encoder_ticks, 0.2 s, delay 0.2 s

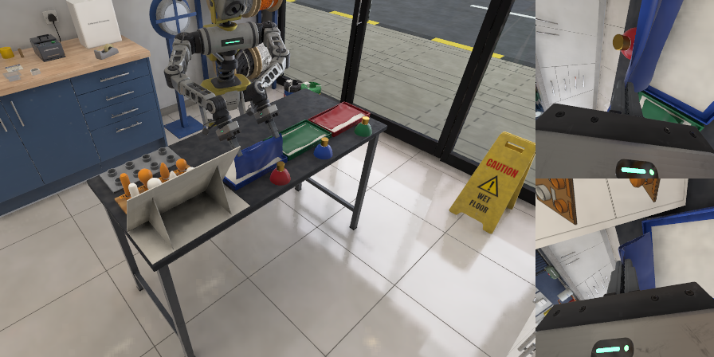R joints 82 27 -86 50 -100 48 -83, 716 -206 151, 58 19 -79, -75 -24 -61, 3. L joints 84 -9 -93 42 51 -73 -14, 657 -15 152, 59 18 -79, -75 -24 -62, 3. Torso joints 422. Base. Camera 1799 -566 967, -70 32 -64, 41 91 0
2980,2352,1074,2612,909,2598,1100,3,3005,1948,992,2527,2623,1222,1893,3,422,0,0,2048

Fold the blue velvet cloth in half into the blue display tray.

2968,2351,1072,2609,906,2585,1099,3,2992,1941,988,2515,2615,1231,1901,1,422,0,0,2048
